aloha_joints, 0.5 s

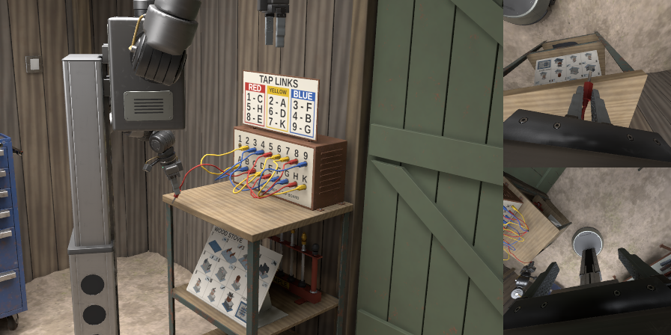R joints 161 9 -123 113 -40 57 -161, 378 -77 1444, 0 0 -100, 0 -100 0, 110. L joints -45 23 37 113 -56 -47 51, 156 526 860, 24 14 -96, -13 98 11, 15. Torso joints 929. Base. Camera 12 -1576 1510, 20 95 -26, 98 -20 2
[-0.784, 0.406, 0.652, 1.967, -0.984, -0.812, 0.882, 0.14, 2.809, 0.158, -2.155, 1.973, -0.704, 0.993, -2.811, 1.00, 0.929, 0.000, 0.000, 0.000]

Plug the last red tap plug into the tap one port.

[-0.905, 0.378, 0.722, 2.141, -0.726, -0.767, 0.158, 0.00, 2.810, 0.158, -2.155, 1.971, -0.705, 0.994, -2.812, 1.00, 0.928, 0.000, 0.000, 0.000]
